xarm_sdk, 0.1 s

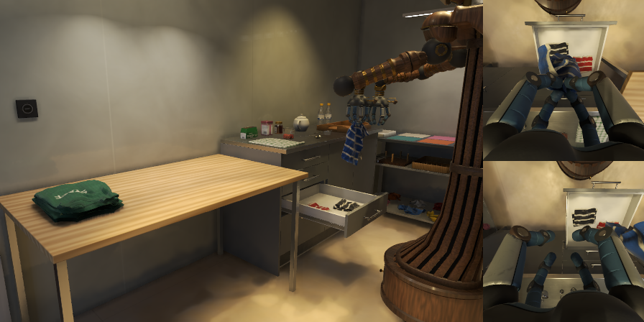R 520 -187 1059, 0 0 -100, 70 71 0, 54, tips 0 -37 179, 37 0 179, 0 37 179, -37 0 179. L 550 54 1073, 1 0 -100, -70 71 -1, 8, tips 0 16 174, 15 1 173, 0 -12 172, -15 0 173. Base. Camera -440 2127 1319, 68 -70 -22, -72 -70 0
right.set_servo_cartesian([520.2, -187.2, 1059.2, 179.9, 0.2, 135.3])
right.set_gripper_position(233)
right.move_thumb(0.0, -36.6, 178.8)
right.move_index(36.8, 0.1, 178.8)
right.move_middle(0.0, 36.6, 178.8)
right.move_ring(-36.7, -0.2, 179.2)
left.set_servo_cartesian([550.3, 53.8, 1073.0, -179.6, 0.1, -135.3])
left.set_gripper_position(36)
left.move_thumb(0.0, 15.7, 174.0)
left.move_index(14.8, 0.7, 173.0)
left.move_middle(-0.1, -12.0, 172.2)
left.move_ring(-15.3, 0.5, 172.9)
base.move(0.0, 0.0, 0.0)

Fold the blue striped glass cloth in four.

right.set_servo_cartesian([520.4, -187.2, 1059.1, 179.9, 0.2, 135.3])
right.move_thumb(0.0, -36.5, 179.4)
right.move_index(37.1, 0.1, 179.5)
right.move_middle(0.0, 37.0, 179.0)
right.move_ring(-37.0, -0.2, 179.3)
left.set_servo_cartesian([550.3, 53.9, 1073.1, -179.6, 0.1, -135.3])
left.set_gripper_position(0)
left.move_thumb(0.0, -5.2, 159.6)
left.move_index(-16.2, -0.3, 149.7)
left.move_middle(0.0, 16.8, 149.9)
left.move_ring(15.6, 0.4, 150.6)
